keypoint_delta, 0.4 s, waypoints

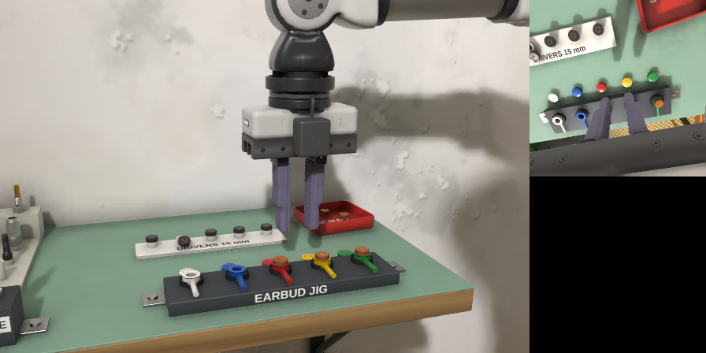R 35 181 511, 0 100 0, 96 0 29, 22. Camera 240, 0 25 97, 100 0 0

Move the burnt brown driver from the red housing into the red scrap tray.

R482519464498499499498500497
